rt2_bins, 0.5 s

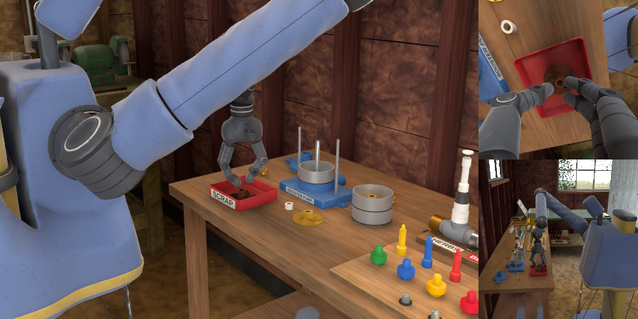R 527 -30 64, 1 0 -100, -94 34 0, 17, tips 0 -20 176, 15 20 177, -15 19 177. Base. Camera -262 -1198 594, 52 79 -32, 83 -56 -2

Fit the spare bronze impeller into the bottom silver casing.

0 143 68 151 128 128 128 221 128 127 128 128 129 129 128 128 129 128 128 128
